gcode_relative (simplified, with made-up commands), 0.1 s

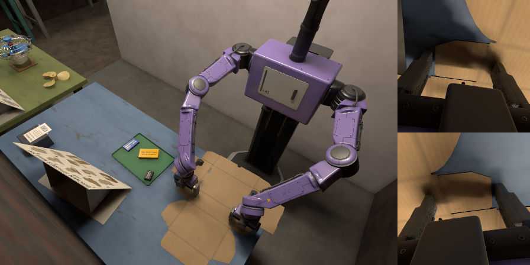R 618 -135 14, 1 3 -100, 7 -100 -3, 94. L 597 154 14, 0 -3 -100, 8 -100 3, 94. Base. Camera 983 193 1017, -51 -38 -77, -62 79 2

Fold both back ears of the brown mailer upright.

T1 G91 G1 X-0.1 Y0.9 Z1.0
T2 G91 G1 X0.3 Y-1.0 Z1.0
